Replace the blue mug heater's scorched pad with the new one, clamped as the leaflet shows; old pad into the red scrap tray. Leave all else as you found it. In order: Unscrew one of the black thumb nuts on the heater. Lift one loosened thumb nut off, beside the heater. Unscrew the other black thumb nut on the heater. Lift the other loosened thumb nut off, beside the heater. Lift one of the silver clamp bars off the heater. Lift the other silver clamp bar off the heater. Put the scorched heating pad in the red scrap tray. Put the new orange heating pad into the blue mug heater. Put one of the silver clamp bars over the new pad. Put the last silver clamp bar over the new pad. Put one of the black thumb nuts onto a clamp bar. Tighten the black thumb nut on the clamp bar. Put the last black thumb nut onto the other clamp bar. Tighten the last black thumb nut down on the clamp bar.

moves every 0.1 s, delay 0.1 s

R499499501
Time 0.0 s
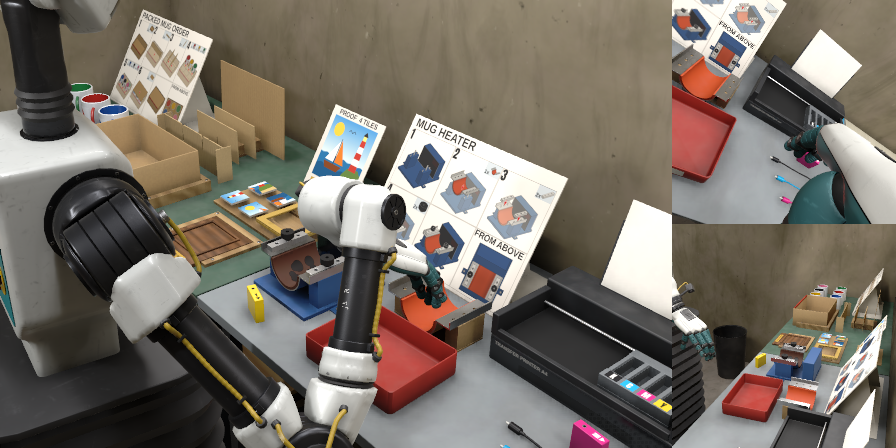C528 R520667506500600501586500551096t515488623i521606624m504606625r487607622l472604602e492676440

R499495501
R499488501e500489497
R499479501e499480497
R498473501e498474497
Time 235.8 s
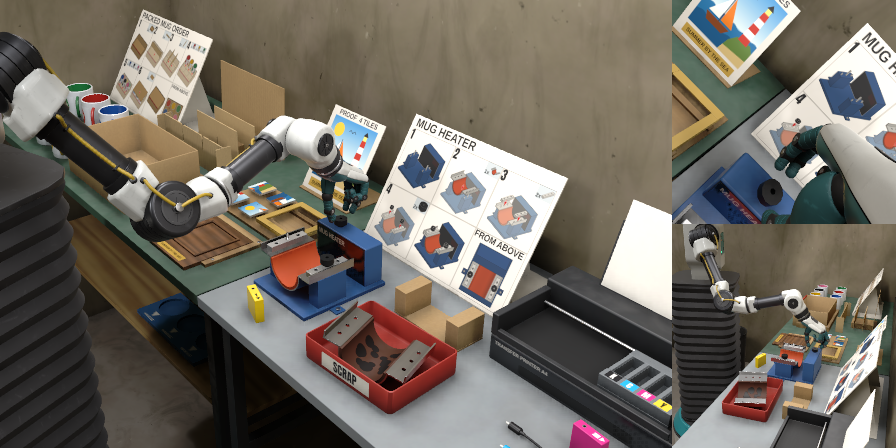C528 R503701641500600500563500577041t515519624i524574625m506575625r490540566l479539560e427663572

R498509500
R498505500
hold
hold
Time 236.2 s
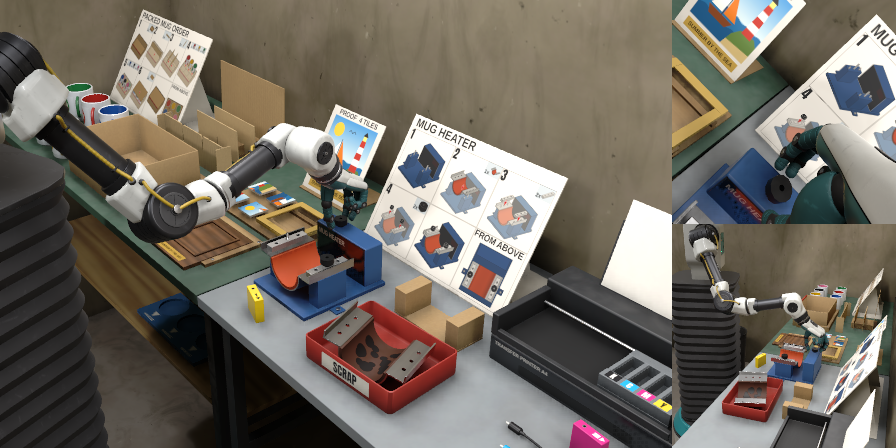C528 R503704641500600500564500577041t515519624i524574625m506575625r490540566l479539560e426664572

R499498500t500505500i500495500m500495500
Rt500511500i500489500m500489500
Rt500511500i500489500m500489500
Rt500501500i500501500m500499500
Rt501506499i499498500m500498499r500500499l500500499
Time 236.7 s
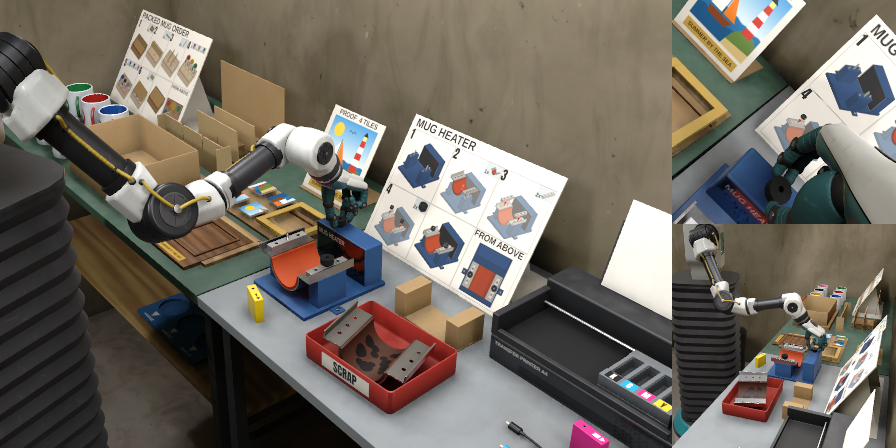C528 R503704641500600500564500577023t515527624i524565625m507565625r490540566l479539560e426664572

Rt502514496i499494498m499494497r500500497l501500497
Rt502521493i499488497m499489496
Rt502518494r500500497
Rt502518494r500500497l501500497
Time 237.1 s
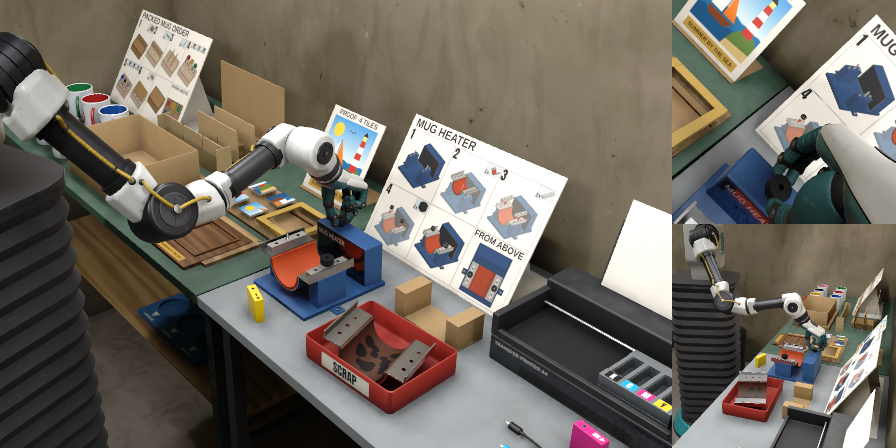C528 R503704641500600500564500577019t515531623i524566625m506564624r490540563l479539557e426664573

Ri498489497
Rr500500497
Rr500500497l500500498
R498494499500497500500
R496486499500490500500
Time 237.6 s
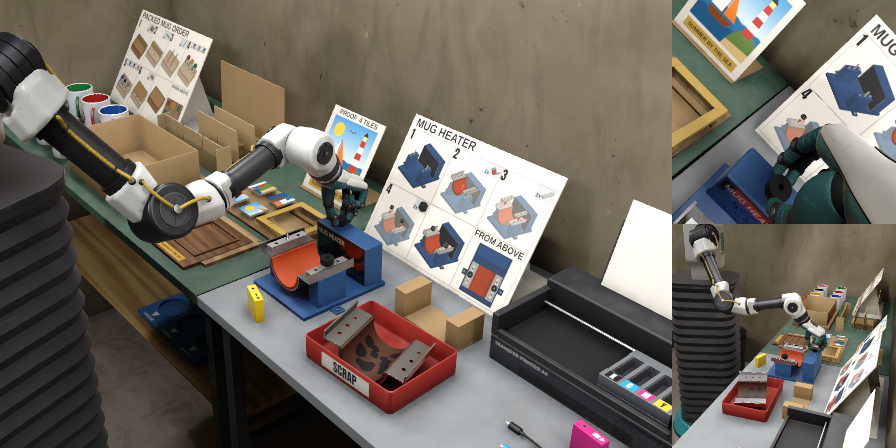C528 R503704641500600500564500577019t515531623i524565625m506564624r491540559l480539554e426664573

R491483497500485500500m500492498r499501498l500501498
R483488494500483500500
R476495492500482500500
R474497491501481500500
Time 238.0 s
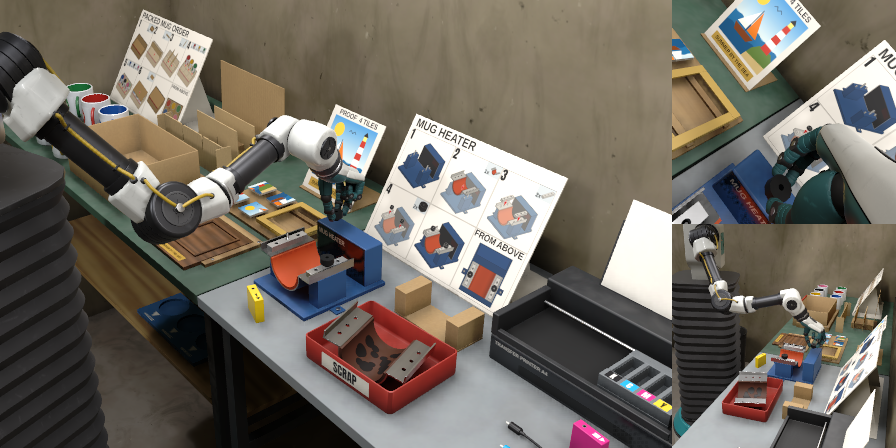C528 R500700640500600499549500587019t515531623i524565625m506564625r490541557l479540552e428662568

R474498492501481501500t501517495r500502499l500501499
R474498492500482501500
R473498492500482501500
R473498491500482500500
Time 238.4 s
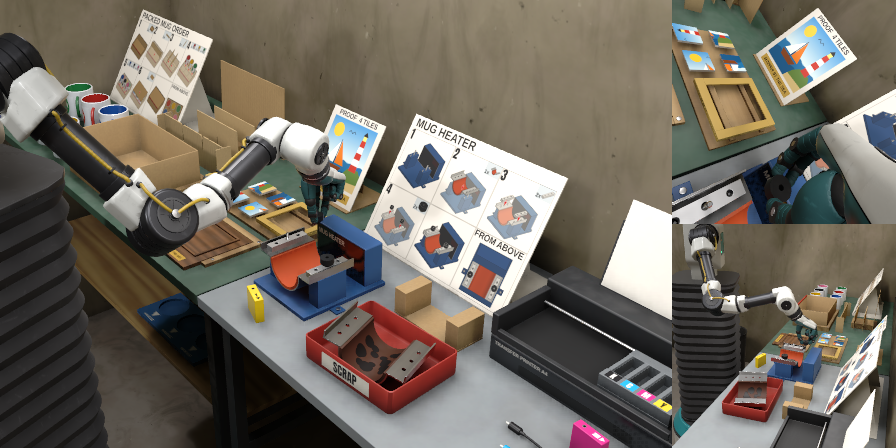C528 R490700637500600500525500597019t515530624i524565625m506563625r490542556l478541551e429661558

R474499491500482500500
R474499492500482501500
R479501493500484501500
R487505496500486500500
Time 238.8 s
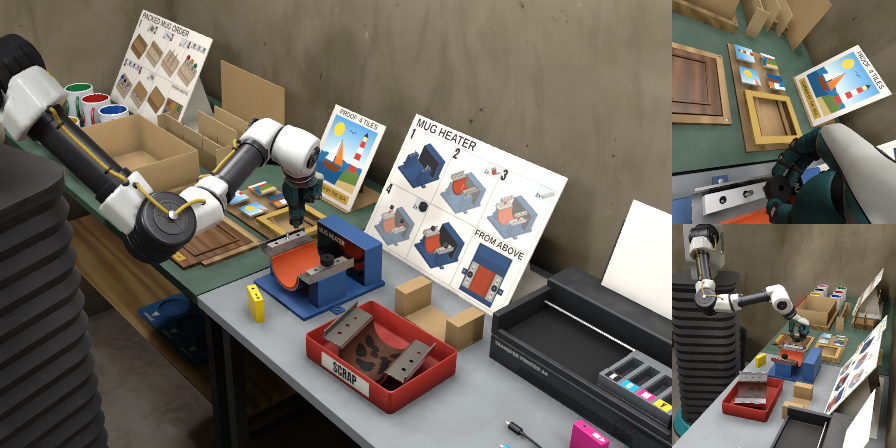C528 R479700633500600500500500600019t514530624i524565625m506563625r490542556l478541551e429659549

R493507498500490500500
hold
hold
hold
